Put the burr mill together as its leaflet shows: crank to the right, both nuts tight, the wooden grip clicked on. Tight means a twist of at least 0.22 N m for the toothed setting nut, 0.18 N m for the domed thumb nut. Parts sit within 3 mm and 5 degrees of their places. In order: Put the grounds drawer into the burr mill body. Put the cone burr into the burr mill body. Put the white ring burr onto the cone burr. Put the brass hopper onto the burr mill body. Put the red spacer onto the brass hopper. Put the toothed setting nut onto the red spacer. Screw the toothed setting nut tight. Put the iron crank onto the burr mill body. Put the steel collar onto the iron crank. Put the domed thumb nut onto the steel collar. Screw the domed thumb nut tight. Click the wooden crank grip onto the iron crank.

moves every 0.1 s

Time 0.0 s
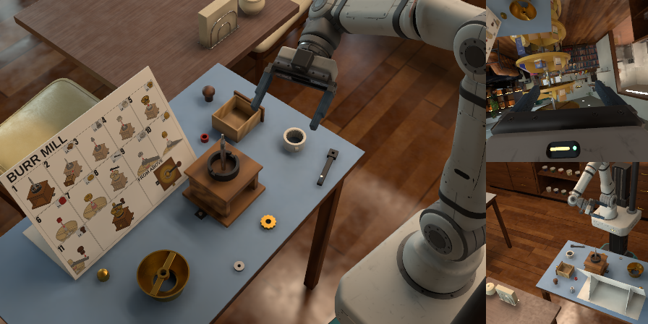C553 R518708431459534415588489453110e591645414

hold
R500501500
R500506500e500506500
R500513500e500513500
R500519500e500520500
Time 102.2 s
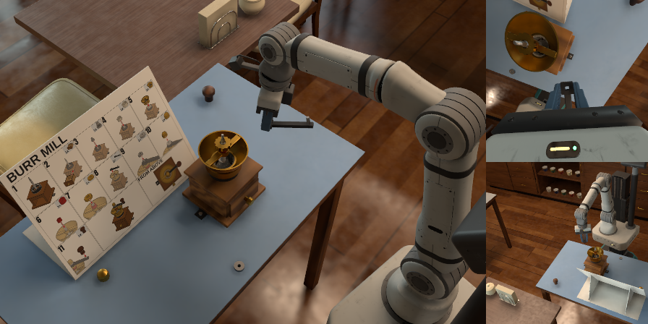C553 R512758471492600496515505599023e586688412

R469481488497465506500
R469481488498466507500
R469480488498466508500
R469481488499466508500
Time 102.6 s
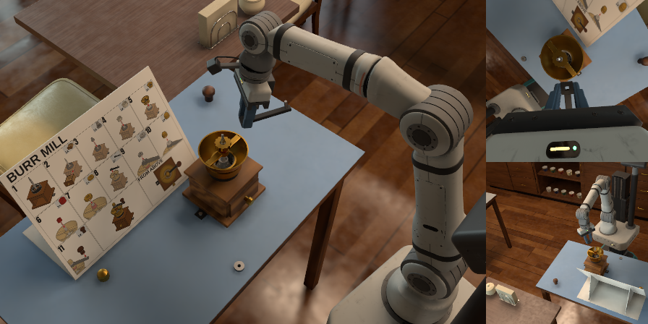C553 R499750466487598488467508594023e580690416

R469482489499466508500
R470484488500467509500
R472489489500470509500
R482502493500481507500
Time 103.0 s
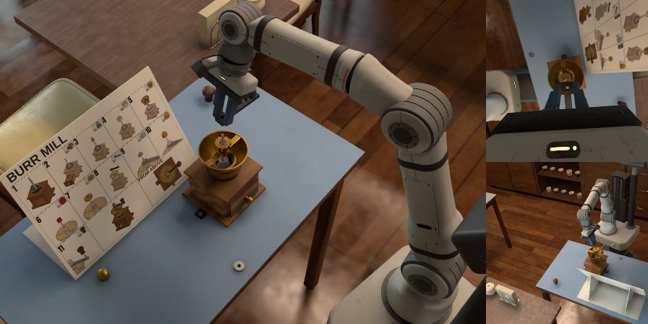C553 R488745462484597481431503573023e573692419

R492514497500492503500
R499514499
R500507500
R500502500500500500500
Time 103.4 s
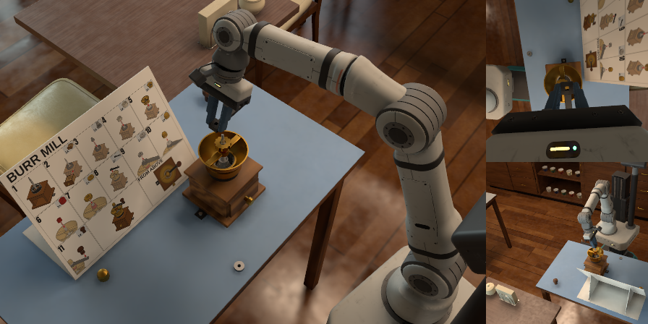C553 R485749460482596479423500564023e572693420

hold
hold
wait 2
R501500500
R503502499
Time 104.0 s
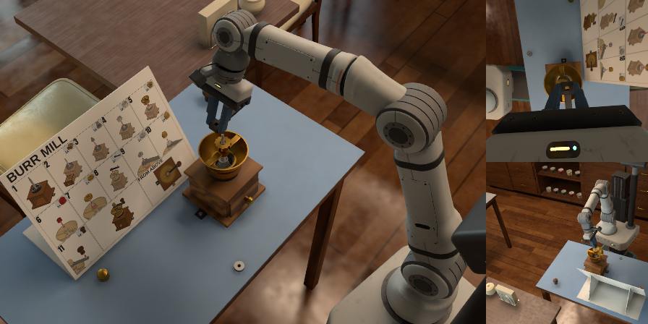C553 R485749460482596479423500564023e572693420

R504503498
R505503498
R505502498
R505502498499500500500
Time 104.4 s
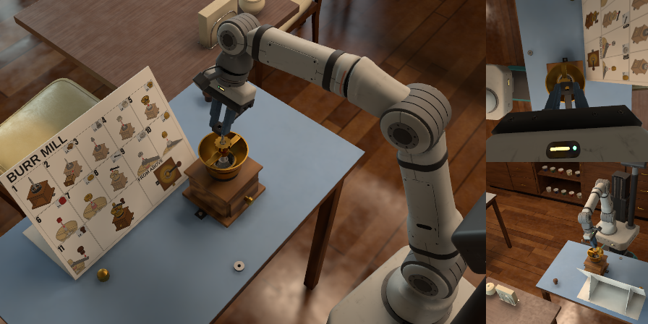C553 R487750459482596479423500564023e573692419

R504503498
R503504499
R503504499
R502504499
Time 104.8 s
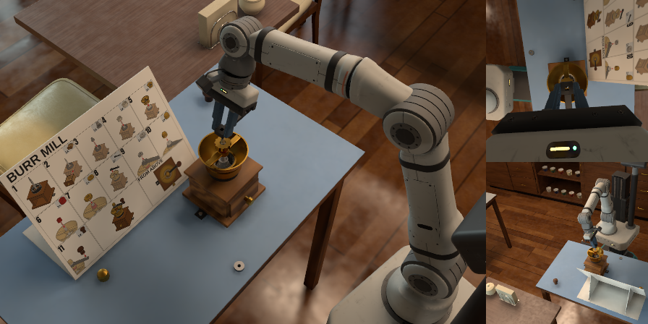C553 R488752459482596478423500564023e574692418

R501505499
R501506500
R501506500
R500505500
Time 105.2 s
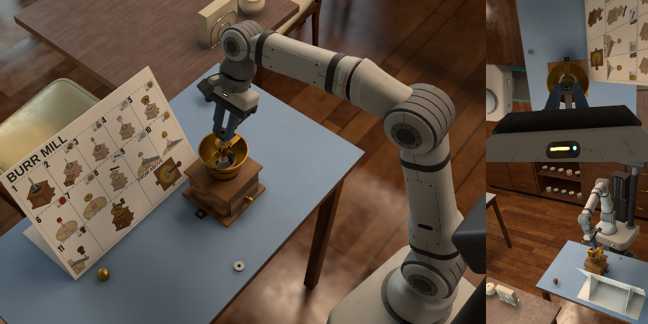C553 R488754459482596478423501564023e574692418

R500505500
R500505500
R501505500
R500505500
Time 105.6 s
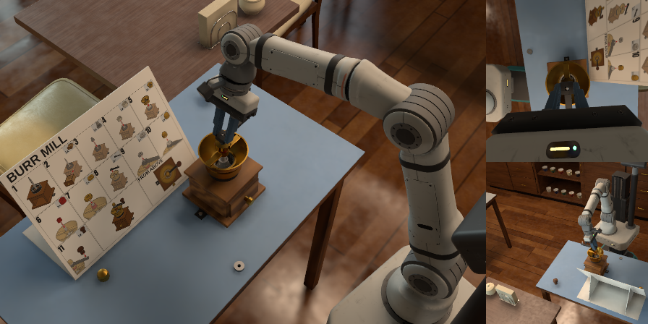C553 R488757459482596478423501564023e574692418

R500505500
R500505500
R500505500
R500505500
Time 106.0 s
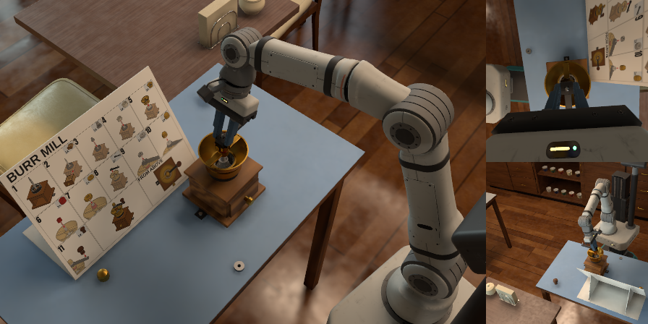C553 R488759459482596478423500564023e574692418

R500504500
hold
hold
R500500500
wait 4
R500501500
hold
hold
R500501500500500500514
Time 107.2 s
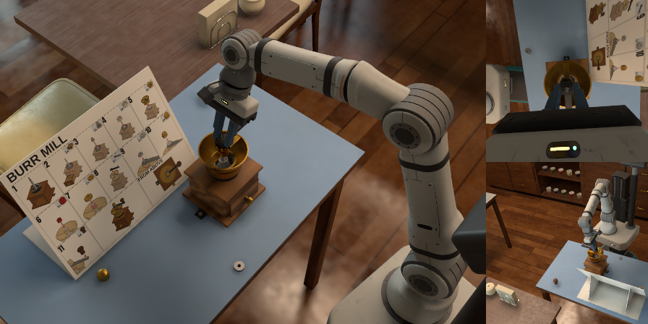C553 R488760459482596478423500564023e574692418

hold
hold
hold
R502495501
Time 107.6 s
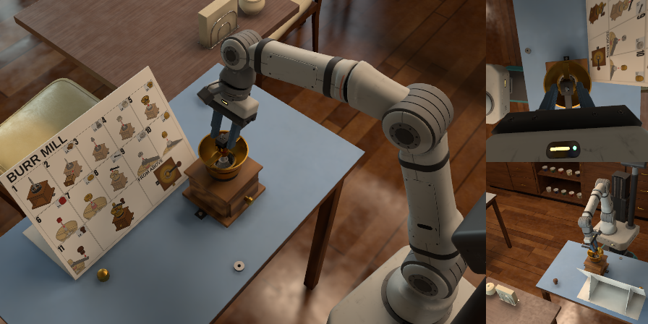C553 R488760459482596478423500564037e574692418

R503485503
R509475500500501501505
R517470491500503500500
R525475476500506500500
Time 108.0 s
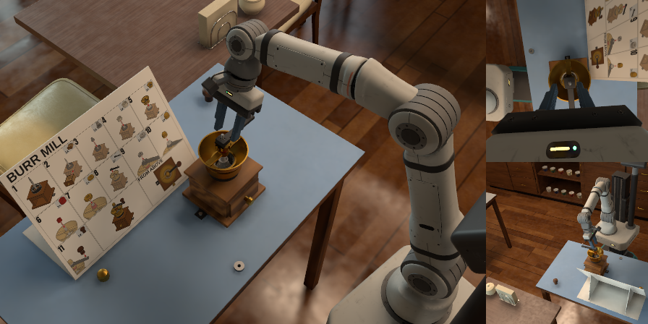C553 R492752458481596478424500565038e578690416

R528489462500510500500
R524507455500514500500
R516524456500517500500
R507536459499519500500
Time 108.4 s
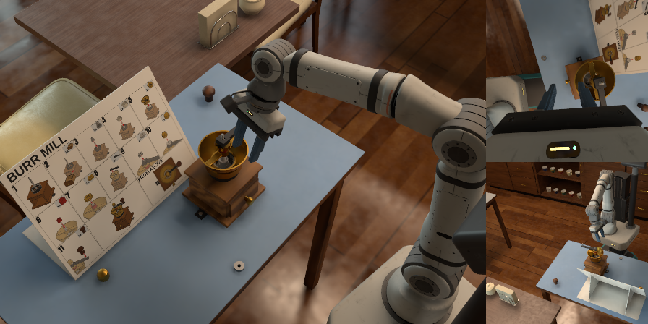C553 R501753442477596482437499578042e593686404

R503541461499520500500
R501542461499520500500
R501543461500520500500
R501543462500520500500
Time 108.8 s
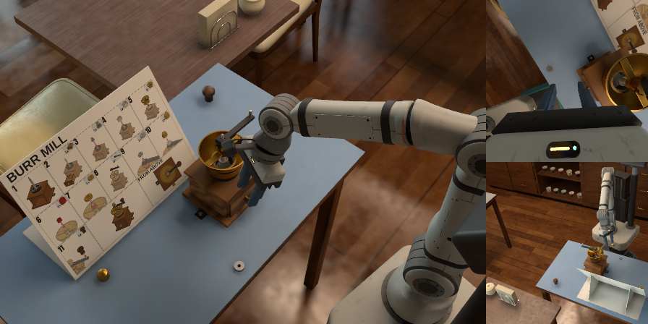C553 R502770426473596489461500592042e599685399

R501542462500520500500
R501543463499520501500
R500544464499519501500
R498540472499515500500
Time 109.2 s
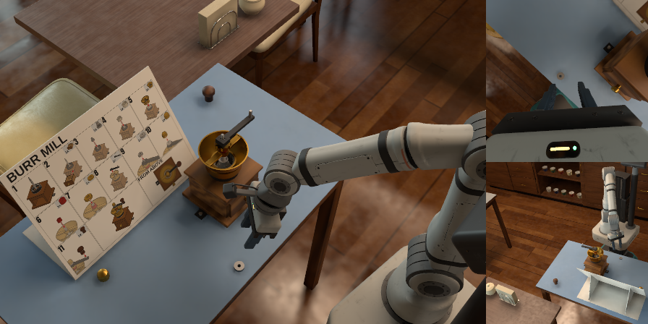C553 R503788412470595497488500599042e599686398

R496532484500508500500
R495522495500503500500
R497511499
R499504500
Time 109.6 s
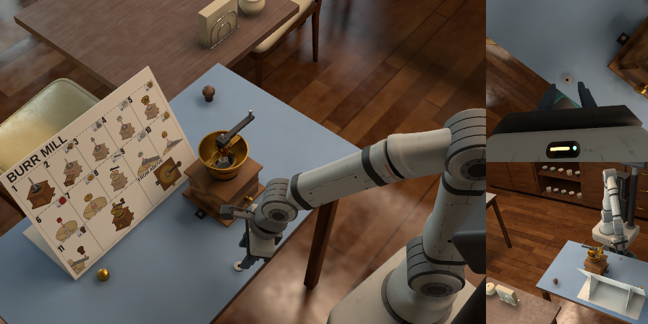C553 R501798407470596499495500600042e592686399

R500501500
hold
hold
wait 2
R498507500
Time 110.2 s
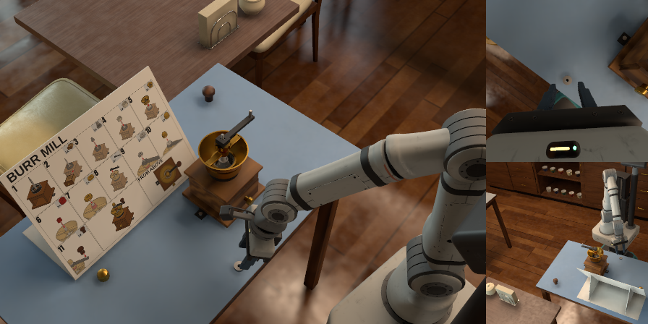C553 R501798407470596499495500600042e592686399

R496515500
R494522500
R494522500
R494520500
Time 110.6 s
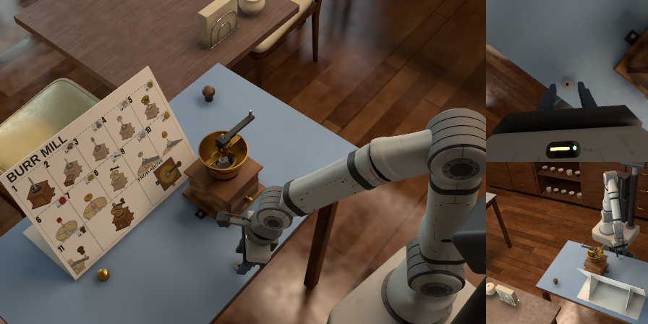C553 R499804407471596499495500600042e585687400

R495516500
R497509500
hold
R500500500
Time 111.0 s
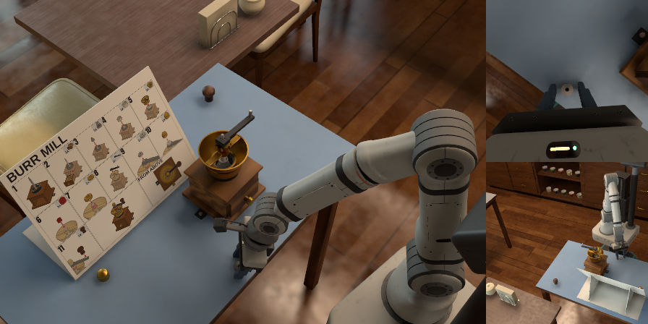C553 R498810407470596499495500600042e580688400

hold
hold
R500500500500501500470
hold
hold
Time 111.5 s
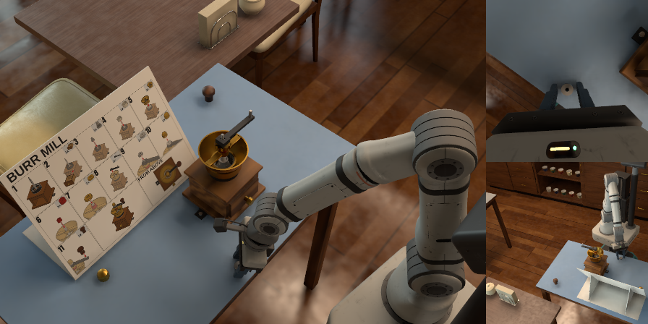C553 R498810407470596499496500600033e580688400

hold
hold
hold
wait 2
R500489500
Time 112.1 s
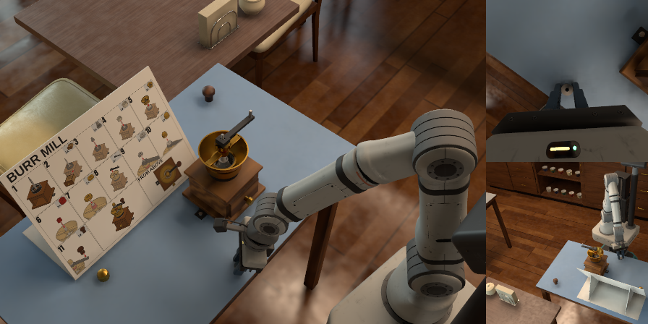C553 R498810407470596499496500600022e580688400

R500477502
R499462508500501500500
R497454514500502500500
R496449520500503500500
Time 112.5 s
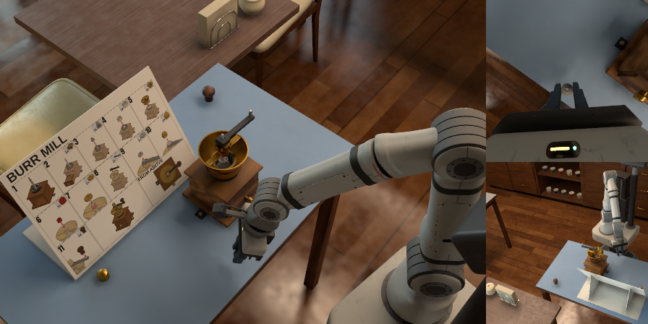C553 R497797410470595499497500600022e589686400

R496448524500504500500
R495448528500505500500
R494450530500506500500
R493453534500507500500
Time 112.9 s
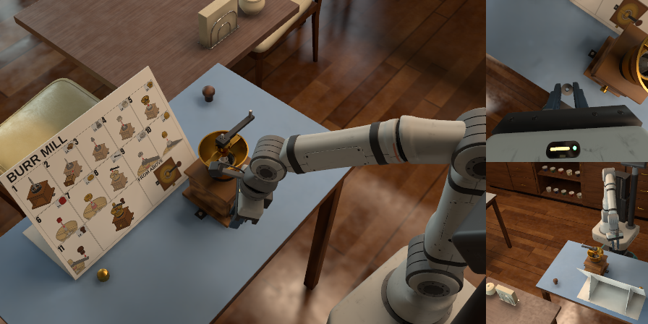C553 R495778419470595501503500600022e596686399

R492456537500507500500
R491459541500507499500
R491462544501508499500
R491464546501509500500
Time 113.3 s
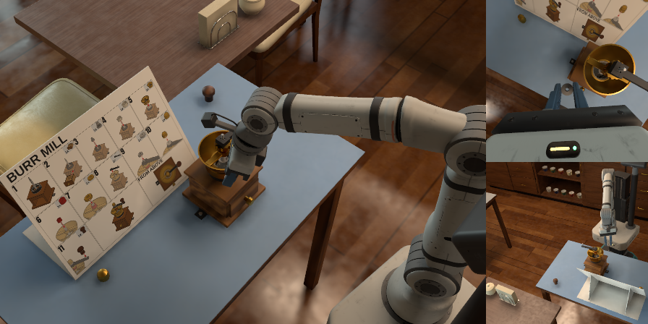C553 R491759437471596504514500599022e593686401

R491465547501509501500
R491467548500509500500
R490473545500508500500
R493491532501506500500
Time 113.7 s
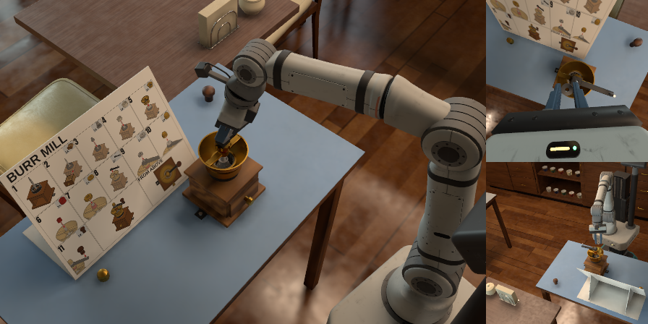C553 R487746456472596507526501597022e586687407

R497509516501503500500
R499514504
R500508501
hold
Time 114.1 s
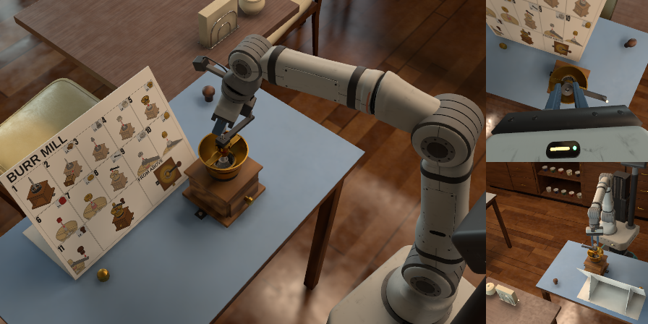C553 R486749460472596509528500596022e584688409

hold
R500500499
hold
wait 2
R500501500
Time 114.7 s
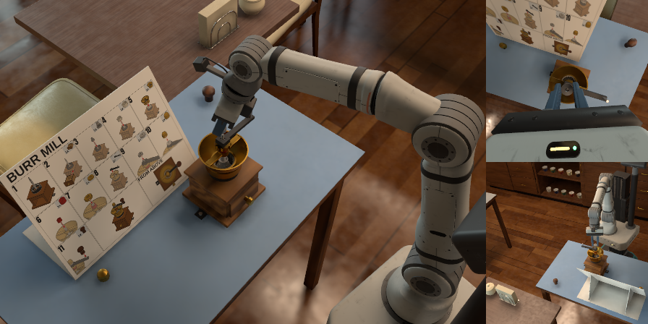C553 R487749459472596509528500596022e584688408

R501503500
R502505500
R502505499
R502505499
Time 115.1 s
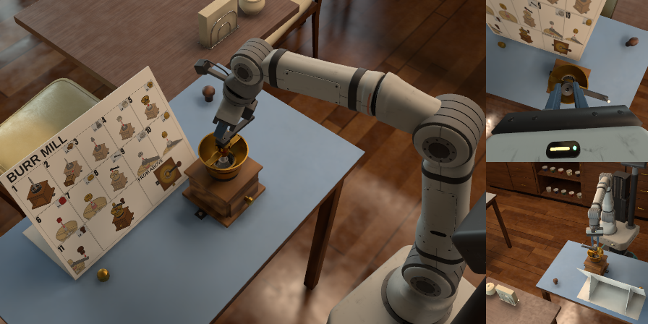C553 R487751459472596509528500596022e584688408

R501505499
R501505500
R500505500
R500505500
